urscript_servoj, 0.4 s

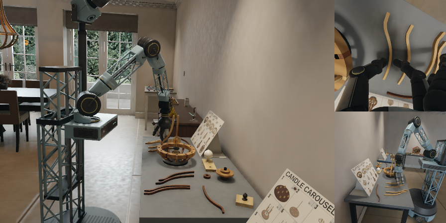R joints -27 42 22 115 -32 28 -48, 479 411 75, 1 0 -100, -51 86 0, 15, tips 0 -20 176, 30 124 157, 0 18 178, -30 122 159. Torso joints 493. Base. Camera 655 -1475 674, -8 98 -20, 99 10 5
servoj([-0.4703, 0.7266, 0.3812, 2.0158, -0.5600, 0.4957, -0.8393])
rq_move(230)
set_thumb([0.000, -0.020, 0.176])
set_index([0.030, 0.124, 0.157])
set_middle([0.000, 0.018, 0.178])
set_ring([-0.030, 0.122, 0.159])
set_torso([0.493])
set_base([0.000, 0.000, 0.0000])

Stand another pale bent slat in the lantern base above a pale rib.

servoj([-0.4827, 0.7511, 0.3706, 2.0119, -0.5871, 0.4766, -0.8518])
set_middle([0.000, 0.018, 0.179])
set_ring([-0.030, 0.125, 0.156])
set_base([0.000, 0.000, 0.0002])
